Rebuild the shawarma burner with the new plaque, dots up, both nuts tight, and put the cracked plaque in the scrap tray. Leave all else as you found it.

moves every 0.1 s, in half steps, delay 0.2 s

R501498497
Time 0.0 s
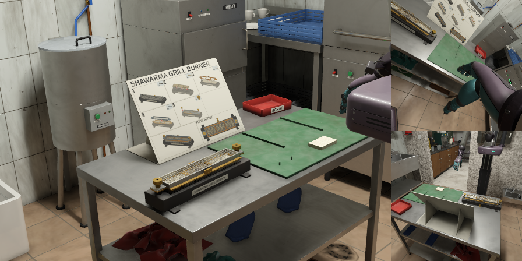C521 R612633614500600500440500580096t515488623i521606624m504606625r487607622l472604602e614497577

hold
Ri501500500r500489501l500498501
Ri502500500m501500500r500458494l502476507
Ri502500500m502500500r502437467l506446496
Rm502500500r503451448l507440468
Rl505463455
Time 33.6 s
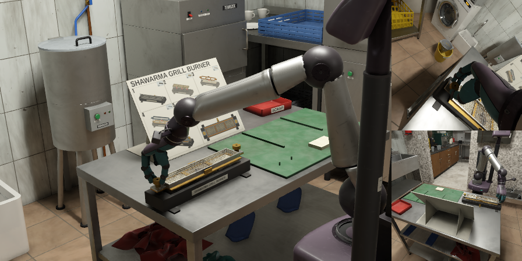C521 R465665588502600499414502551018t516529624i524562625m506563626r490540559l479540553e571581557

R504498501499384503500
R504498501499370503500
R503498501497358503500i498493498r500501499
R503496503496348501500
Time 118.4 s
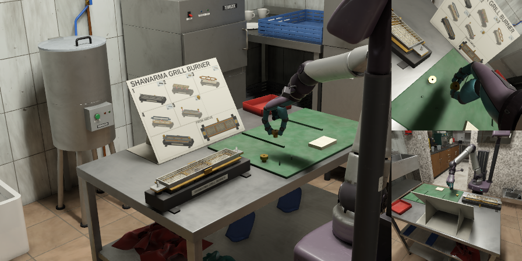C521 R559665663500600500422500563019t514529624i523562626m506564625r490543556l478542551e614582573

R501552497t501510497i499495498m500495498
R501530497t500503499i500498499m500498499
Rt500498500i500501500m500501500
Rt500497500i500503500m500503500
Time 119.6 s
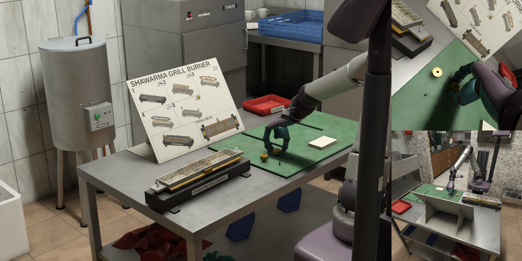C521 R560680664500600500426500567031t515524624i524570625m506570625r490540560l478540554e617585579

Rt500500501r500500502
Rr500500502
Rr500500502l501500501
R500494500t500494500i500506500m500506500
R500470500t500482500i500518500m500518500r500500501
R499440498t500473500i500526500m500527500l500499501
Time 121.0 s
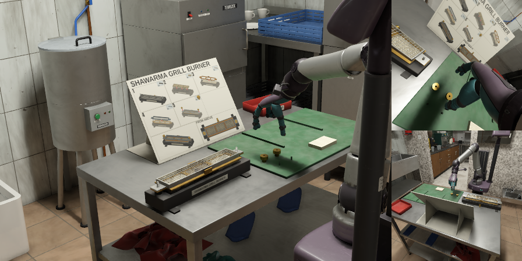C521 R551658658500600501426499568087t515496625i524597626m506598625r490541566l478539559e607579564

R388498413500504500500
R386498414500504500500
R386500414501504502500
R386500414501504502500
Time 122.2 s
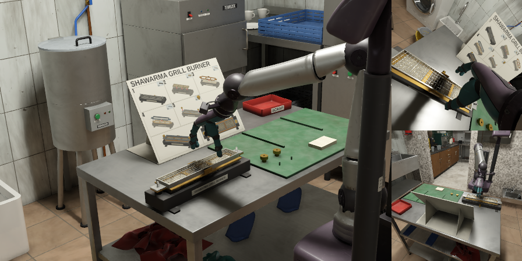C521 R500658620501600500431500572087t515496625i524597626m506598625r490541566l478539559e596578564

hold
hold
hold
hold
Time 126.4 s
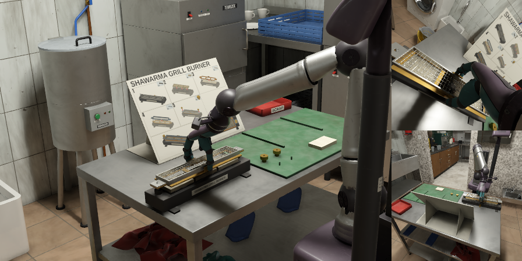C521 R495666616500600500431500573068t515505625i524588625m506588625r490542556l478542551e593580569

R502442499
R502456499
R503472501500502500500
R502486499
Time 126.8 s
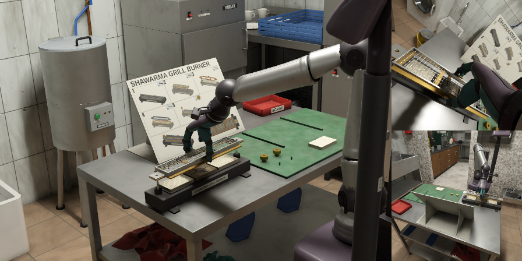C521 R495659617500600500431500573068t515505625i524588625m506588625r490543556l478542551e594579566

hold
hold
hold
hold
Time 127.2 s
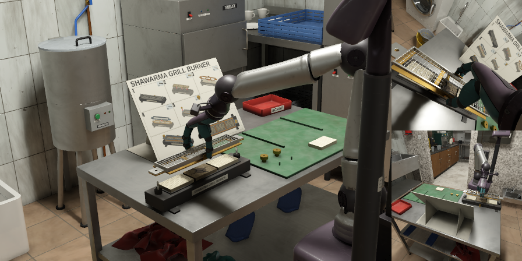C521 R495657617500600500432500573068t515505625i524588625m506588625r490543556l478542551e594579565

R523494522
R544494546
R572494574
R588494589e526498495
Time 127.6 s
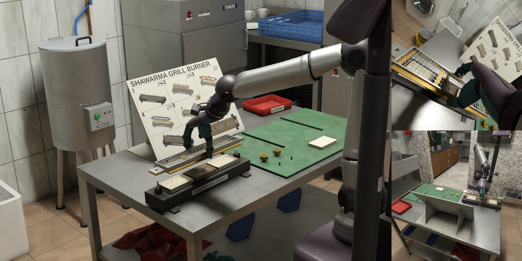C521 R496657618500600500432500573068t515505625i524588625m506588625r490543556l478542551e594579565

R596494599
R601496604
R602496605t501542491
R602496605502502499500
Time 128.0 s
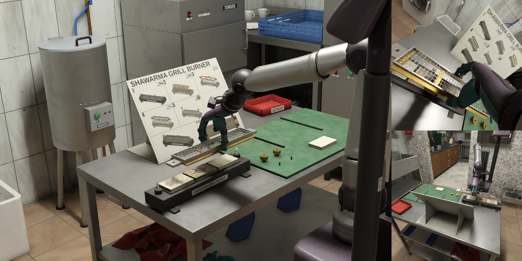C521 R509657631500600500432500573068t515505625i524588625m506588625r490543556l478542551e598578564

R602494605
R601492604e542514544
R602494605e547518553
R602494605
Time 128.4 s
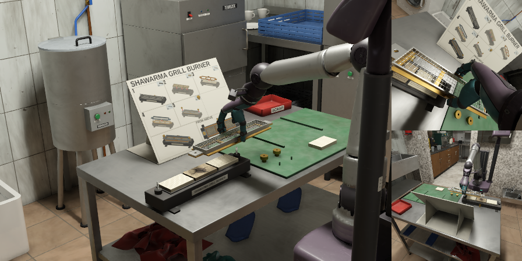C521 R524657648500600500432500573068t514505624i524588625m506588625r490543556l478542551e602579567

R602494605500502500500
R601494604
R601494604
R601496604t504542492
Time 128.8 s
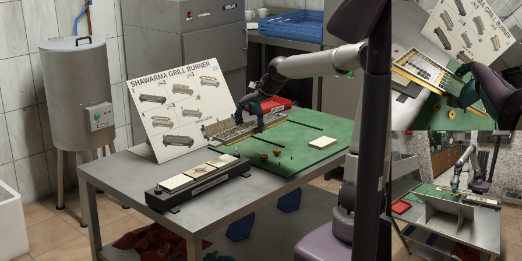C521 R540657664500600500433500574068t514505624i524588625m506588625r490543556l478542551e610582575

R601496604
R601496604
R601496604e549552570
R599500602501502502500
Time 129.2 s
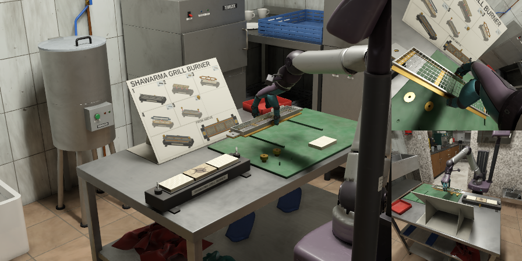C521 R555657680500600500433500574068t515505625i524588625m506588625r490543556l478542551e617587585

R595520597
R585544588
R564572566
R544590544
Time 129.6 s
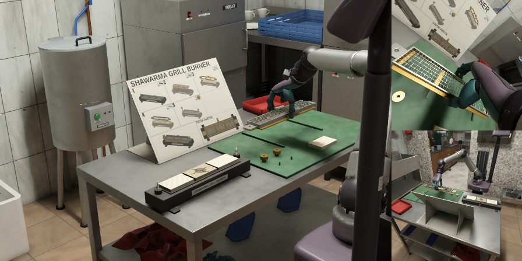C521 R570659696500600500433500575068t515505625i524588625m506588625r490543556l478542551e624595595

R523588522
R509576507
R503556501
R499542498t502532496i499484499m500484497
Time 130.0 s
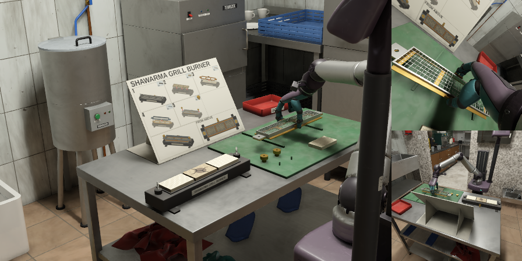C521 R577672704499600500433500575068t515505625i524588625m506588625r490543556l478542551e628603603

R499524498t500511500i500495500m500494499
R499512496t500499500i500501500m500501500
Rt500497500i500503500m500503500
Rt500496500i500505500m500505500
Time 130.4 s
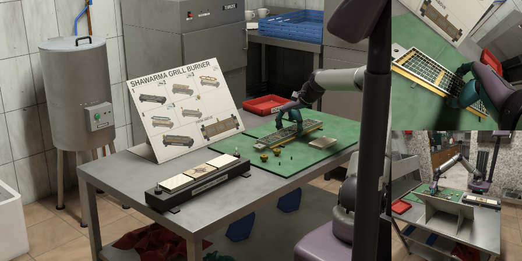C521 R577680704500600500433500575070t515504625i524588625m506588625r490543556l478542551e629606605

Rt500489499i500512500m500512500r500500503l500498504
Rt500492500i500507500m500507500r500499504l500499503
Rt500497500r500498507l501498505
Rr500500504l501499503
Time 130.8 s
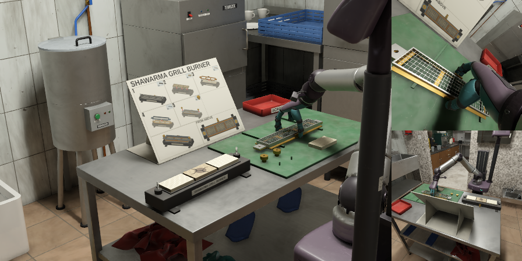C521 R577679704500600500433500575088t515495624i524599626m506598626r490542558l478541553e629606606

Rr500501504
Rt500501500r500500502l500500502
Rr500500502
Rl500500502
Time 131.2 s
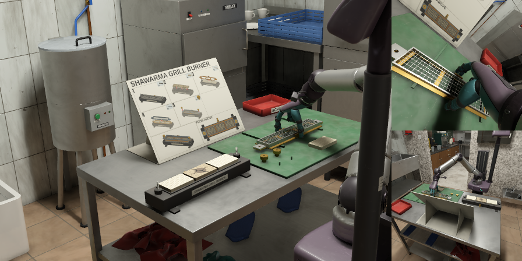C521 R577680704500600500433500575089t515495624i524598625m506598625r490542563l478539556e629606606

Rr500499501
Rl501500501
Rr500499501l501500501
hold
R499498496
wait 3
R499466496t500505500i500495500m500495500
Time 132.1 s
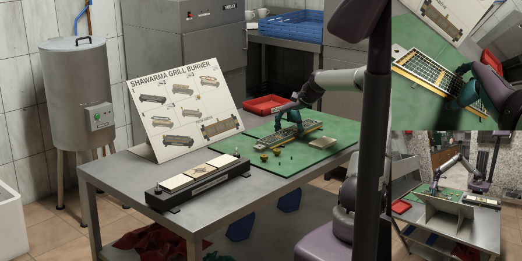C521 R577680704500600500433500575088t515495624i524598625m506598625r490540566l479539559e629606606

R498434494
R489398487t500504500i500496500m500495500
R478384474t501500500i500501500m500499500
R454394449t500510501i500495501m500495500r500500499l500500499e474450452
R432416425t500503500i500497500m500498500r500500501l500500501e472444440
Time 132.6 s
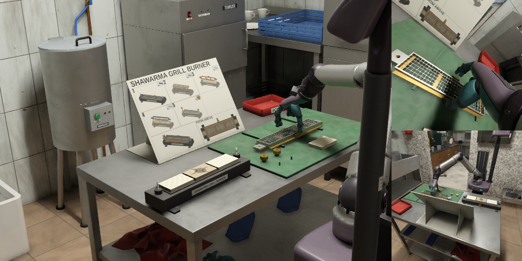C521 R577672703500600500433500575078t515500625i524593625m506593625r490540566l479539559e628603603

R415450405t500514500i499493500m500493499r500500499l500500499e470442434
R407474396t500497499i500501499m500501500r500500501l500500501e463444433
R401490391500498500500e458448432
R400496389e456452433
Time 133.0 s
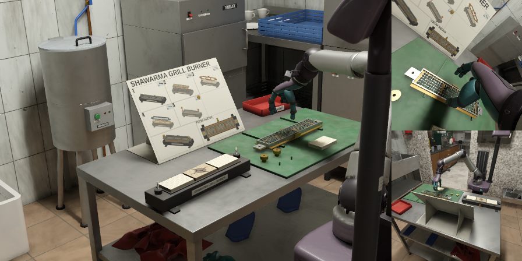C521 R570659696499600500434499575069t515506625i524590626m506590625r490540566l479539559e624595595

R398498388m500501500e453456434
R400498388e451460435
R400500388
R400500389
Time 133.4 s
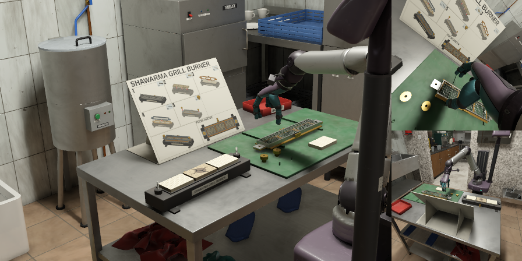C521 R553657678500600501433499574073t515503624i524591625m506591625r490540567l478539560e617587585

R400500389500498500500
R400500389
R400500389
R400498389
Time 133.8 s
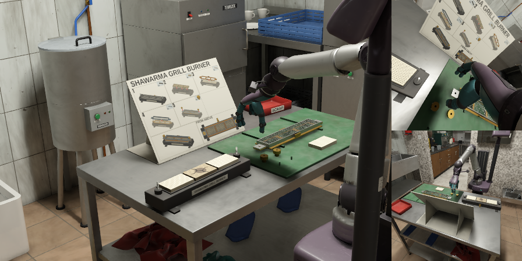C521 R537657661500600501433499574073t515503624i524591625m506591625r490540567l478539560e609582574

R400498389
R400498389500498500500
R400498389
R401500391
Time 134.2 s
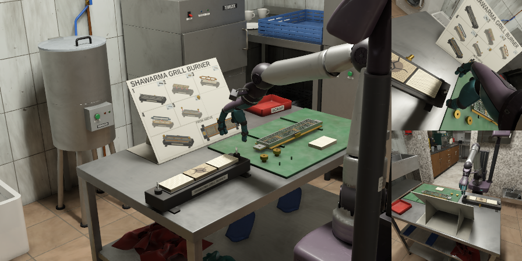C521 R521657644500600501432500574073t515503624i524591625m506591625r490540567l478539560e602579566

R403506393
R411516401
R428528420e477506530
R449538442
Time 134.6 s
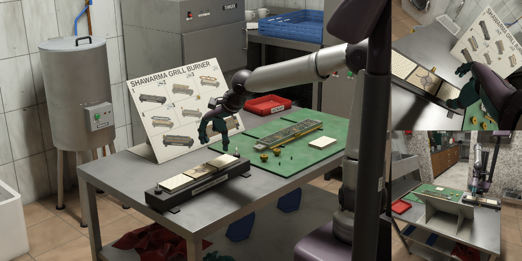C521 R506657628500600501432500573073t515503624i524591625m506591625r490540567l478539560e597578563

R472532465
hold
hold
R501500497500498500500
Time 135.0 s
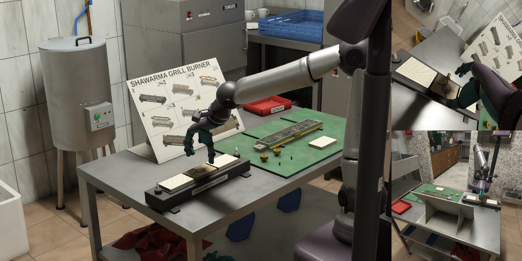C521 R496662617500600501432500573073t515503624i524591625m506591625r490540567l478539560e594579567

R502500499
hold
hold
hold
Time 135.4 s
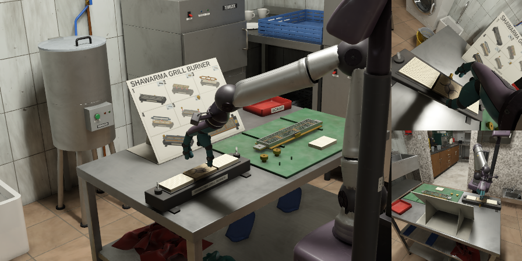C521 R495663616500600501431500573073t515503624i524591625m506591625r490540567l478539560e593579568

R503498501
hold
R505498502
hold
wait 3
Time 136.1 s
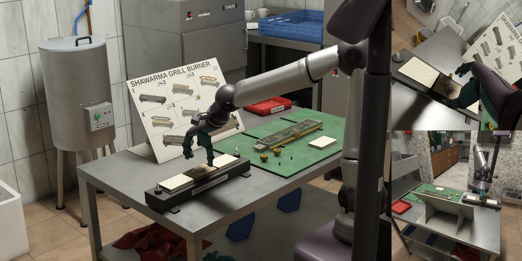C521 R495663617500600501431500573073t515503624i524591625m506591625r490540567l478539560e593579568

R502510499
R502524499
R502534499498500501500
R502538499
R502536499
R502532499
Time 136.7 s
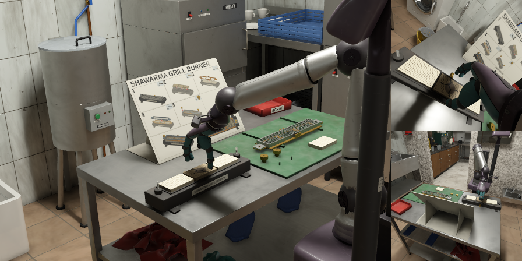C521 R495666616500600500431500573073t515503624i524591625m506591625r490540567l478539560e593580569

hold
R502512499
hold
Rt500507500i500493500m500494500
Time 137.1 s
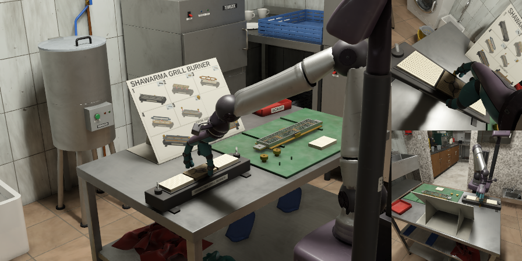C521 R495672616500600500431500573073t515503624i524591625m506591625r490540567l478539560e591580571

Rt500513500i500487500m500488500
Rt500513500i500487500m500488500
Rt500511500i500488500m500488500
Rt500501500i500499500m500500499r500500499l501500499
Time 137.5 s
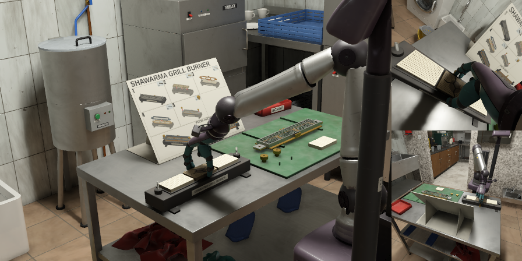C521 R495672616500600500431500573060t515509624i524584625m506585625r490540567l478539560e591580572

Rt501507500i499498500m500498499r500500497l501500498
Rt502514498i499496499m500496498l501500497
Ri499494499m500495499r500500497
Rt501514498i499491499m500492499r500500497l501500497
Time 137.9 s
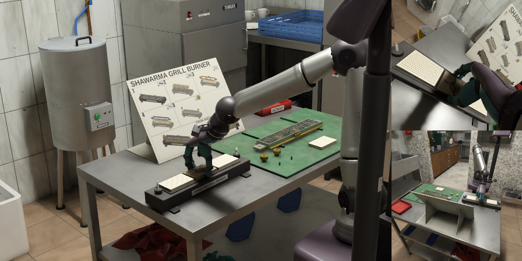C521 R495672617500600500431500573054t515512625i524580625m506581625r490540565l479539559e591580572

Ri499490499r500500497
Rm500491498r500500497l500500498
Rr500500497l500500498
hold
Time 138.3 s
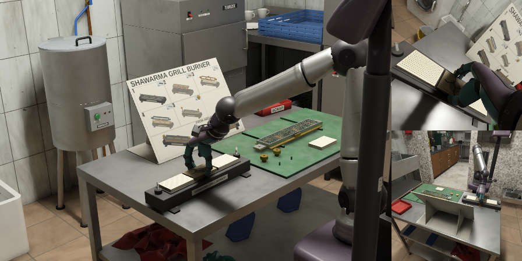C521 R495672617500600500431500573052t515515624i523581625m506581625r490540562l479539555e591580572

Rr500501497l500501498
hold
R504496499
R504484499r500501499l500501499
R504470499
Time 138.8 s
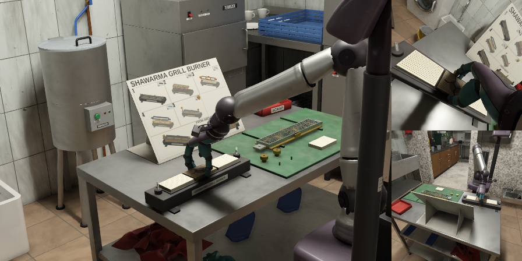C521 R495672617500600500431500573052t515514624i523581625m506581625r490541557l479540552e591580572

R504452499
R502438499m500493499r499501499l500501499
R502434499
R502438499
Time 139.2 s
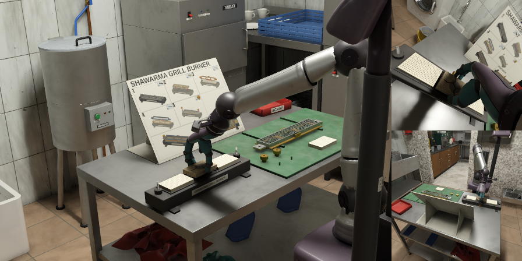C521 R495668616500600500431500573051t515514624i523580625m507580625r490542557l478541551e592580570

R502456499
hold
R502488499
hold
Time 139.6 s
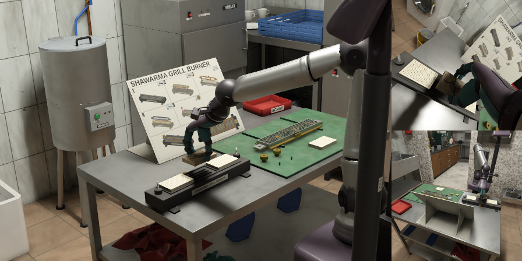C521 R495659616500600500431500573051t515514624i523580625m507580625r489542556l478542551e594579566

hold
hold
hold
B501496500
B502488500
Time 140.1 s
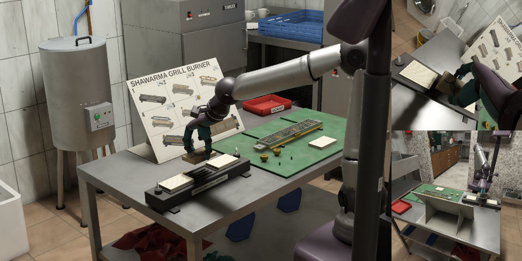C521 R495659616500600500431500573051t515514624i523580625m507580625r489542556l478542551e594579566

B503479500
B504470500
B505463500
B506455500
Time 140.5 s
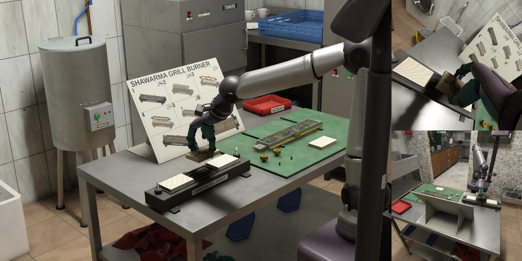C521 R499659620500600500431500573051t515514624i523580625m507580625r489542556l478542551e597579569

B507449500
B508443500
B509438499
B509433499
